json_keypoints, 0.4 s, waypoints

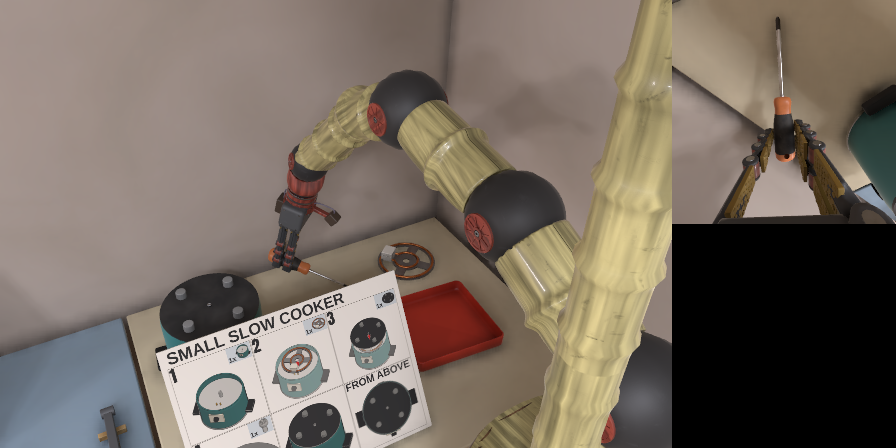R 850 52 79, 21 17 -96, -66 75 -1, 33. Base. Camera -181 456 976, 71 -37 -59, -48 -87 -4
{"arm": {"points": [825.2, 31.1, 194.2, 867.8, 32.3, 78.9, 832.8, 71.8, 78.5]}, "base": [0.0, 0.0, 0.000]}

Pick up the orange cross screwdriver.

{"arm": {"points": [804.7, 1.4, 222.3, 867.0, 34.7, 122.2, 829.8, 67.2, 122.1]}}
